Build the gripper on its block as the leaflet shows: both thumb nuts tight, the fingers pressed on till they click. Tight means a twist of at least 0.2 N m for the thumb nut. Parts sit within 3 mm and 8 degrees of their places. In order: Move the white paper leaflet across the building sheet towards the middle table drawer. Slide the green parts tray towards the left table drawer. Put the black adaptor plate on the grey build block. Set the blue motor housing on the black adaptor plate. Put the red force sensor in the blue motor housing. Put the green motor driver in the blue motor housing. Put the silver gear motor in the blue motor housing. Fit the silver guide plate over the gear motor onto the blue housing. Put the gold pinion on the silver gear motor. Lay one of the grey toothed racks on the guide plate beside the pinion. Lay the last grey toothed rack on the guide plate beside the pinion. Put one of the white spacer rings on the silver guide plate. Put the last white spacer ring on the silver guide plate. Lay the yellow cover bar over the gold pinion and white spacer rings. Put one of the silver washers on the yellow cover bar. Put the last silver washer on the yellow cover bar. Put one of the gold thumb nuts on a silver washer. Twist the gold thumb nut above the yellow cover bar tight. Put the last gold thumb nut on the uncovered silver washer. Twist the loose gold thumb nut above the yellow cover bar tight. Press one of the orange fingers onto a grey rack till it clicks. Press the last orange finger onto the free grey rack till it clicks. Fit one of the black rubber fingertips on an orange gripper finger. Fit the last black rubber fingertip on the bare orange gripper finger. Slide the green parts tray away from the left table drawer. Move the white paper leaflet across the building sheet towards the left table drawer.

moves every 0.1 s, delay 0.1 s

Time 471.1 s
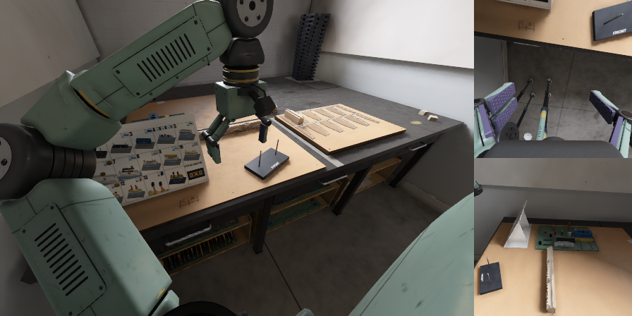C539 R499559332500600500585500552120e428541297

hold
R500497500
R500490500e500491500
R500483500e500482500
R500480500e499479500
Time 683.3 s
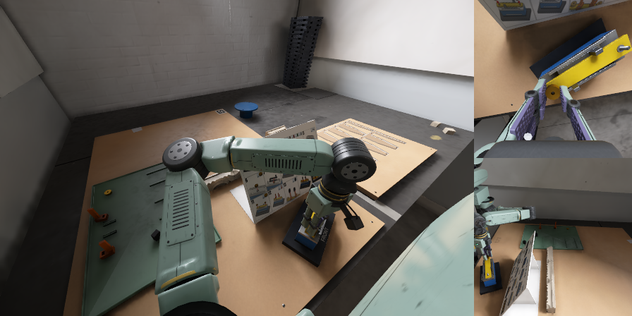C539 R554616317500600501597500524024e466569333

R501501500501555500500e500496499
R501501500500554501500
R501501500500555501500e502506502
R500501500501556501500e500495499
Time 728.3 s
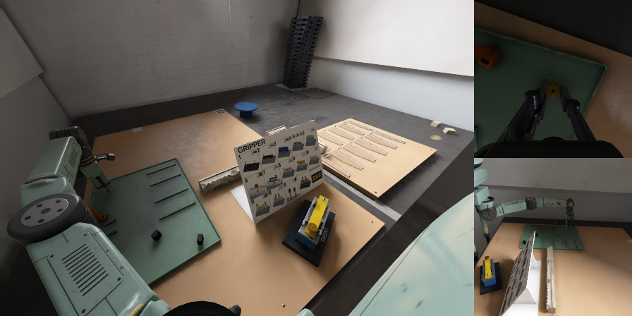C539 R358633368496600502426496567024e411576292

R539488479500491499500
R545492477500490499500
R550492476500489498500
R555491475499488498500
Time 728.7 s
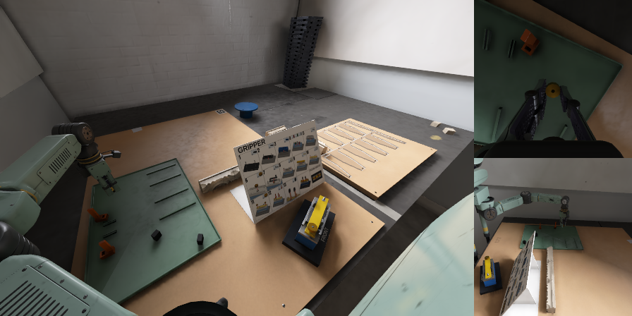C539 R374627360496600502418495557024e403570273

R556491476499487498500
R555491478499487498500
R557492479499487498500
R556492480499487498500
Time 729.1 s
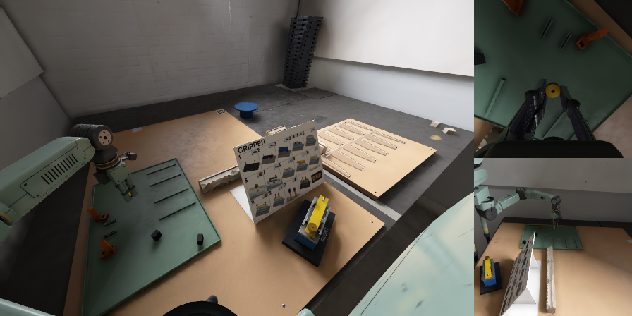C539 R398623350496600501409496540024e402564258

R557492481499487498500
R558492483500487498500
R559493484500487499500
R560493486499487499500e502495506
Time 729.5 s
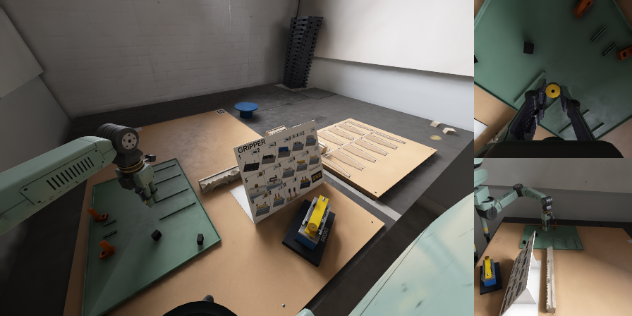C539 R423619342497600501403497522024e403558253

R559493488499487498500e501501513
R558494489499487498500e504495517
R559494490500487499500e503501524
R561494492500487499500e505501530
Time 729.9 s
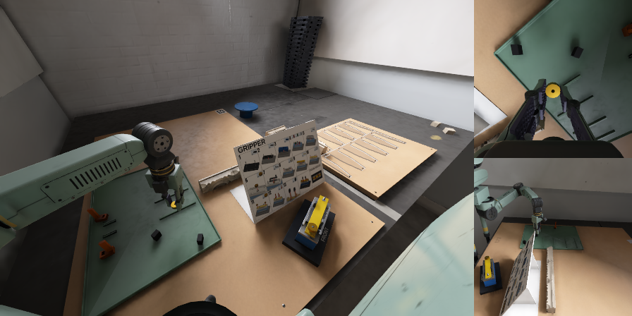C539 R448616336498600500400498502024e404555258

R559495493499487499500e510493534
R559495495499487499500e512500542
R560494496500487499500e516500545
R560495497500487499500e520503549
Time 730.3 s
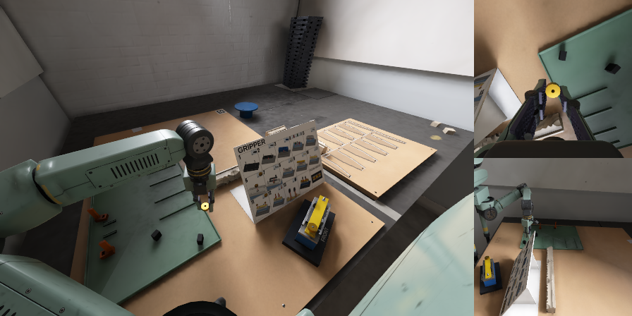C539 R475614333498600499402498482024e408554274

R560495499500487499500e526498549
R560496501500487499500e531500551
R560496502500487499500e536499549
R560497503500487498500e540504548
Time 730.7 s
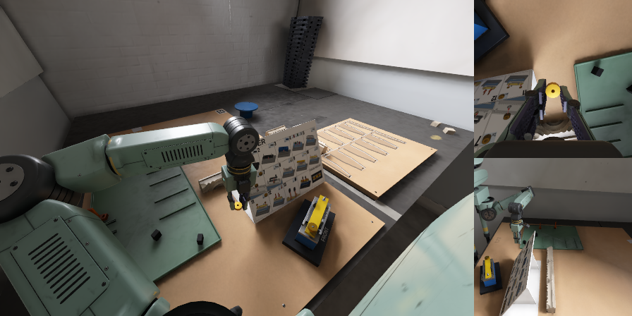C539 R501612332498600499407498463024e420553296

R560497504501487499500e545504546
R560497506501487499500e549497539
R559497508501487499500e551503536
R560497509501487499500e554506533
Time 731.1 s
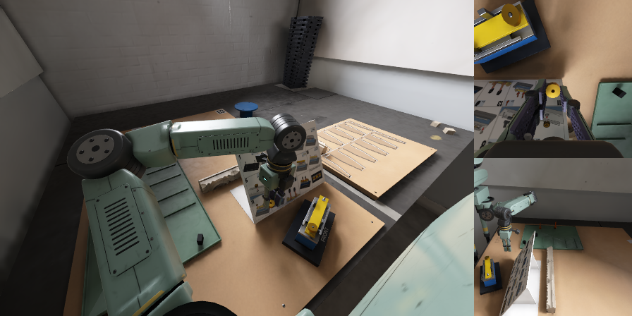C539 R527611334499600499416499446024e440553316

R559499510500488499500e555499525
R558498511501488499500e554494518
R557498512501488499500e554495514
R550499512501489499500e547497509
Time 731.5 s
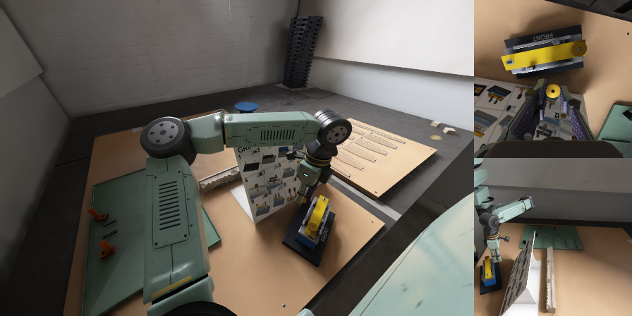C539 R554610338499600499428499431024e465553328

R541500512501491499500e540500506
R529501509501494499500
R518504506501496499500
R508504504
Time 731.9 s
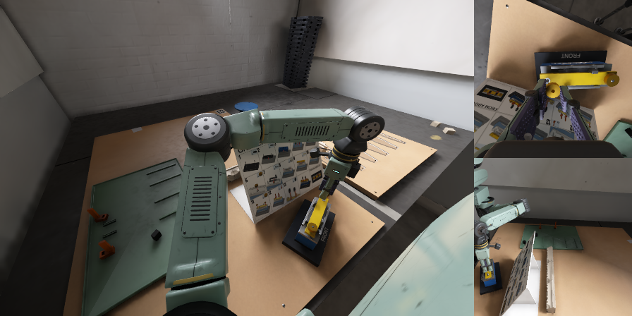C539 R573610343500600499438499422024e483553331

hold
hold
hold
hold
hold
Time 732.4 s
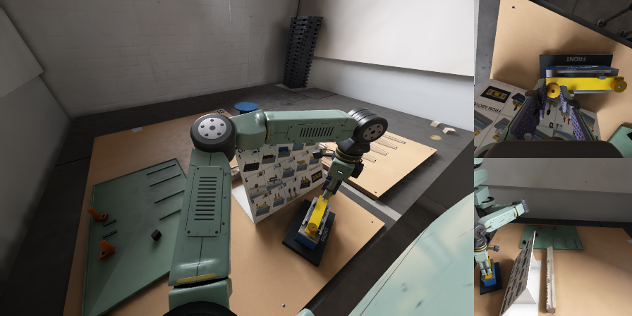C539 R575611344500600500439500421024e485554331

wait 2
R499503501499500499500
R498506501
R498506500
R499505500
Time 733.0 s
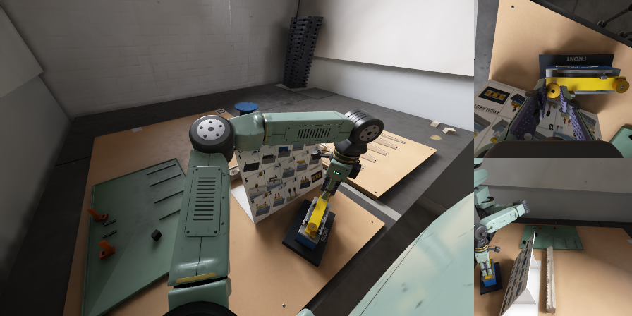C539 R574612344501600499439500421024e484555332

R500504500
R500504500
hold
hold
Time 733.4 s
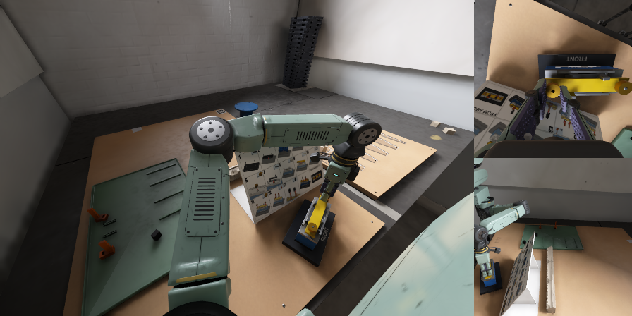C539 R574614344501600499439500421024e484555332

hold
R500501501
R500503501
R500504500
R500504499
hold
